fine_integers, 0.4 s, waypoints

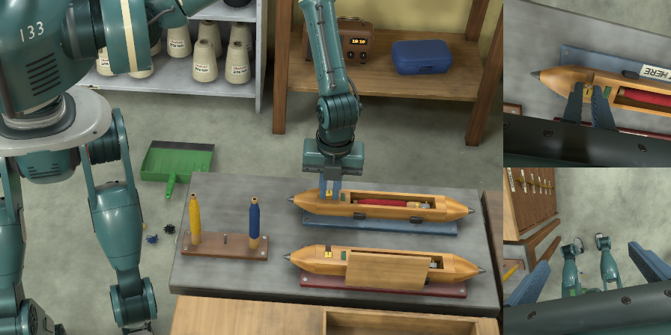R 410 -72 322, 0 0 -100, 0 -100 0, 110. L 245 556 57, 0 1 -100, 30 95 1, 13. Base. Camera 1151 209 1083, -69 15 -71, 20 98 0
41017,-7227,32225,-31410,7,2,11000,24544,55574,5695,-4778,-31011,-129,1292,0,0,0

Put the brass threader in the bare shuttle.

41016,-7236,32229,-31409,12,3,11000,24543,55574,5682,-4787,-31011,-122,2792,7,-2,-2
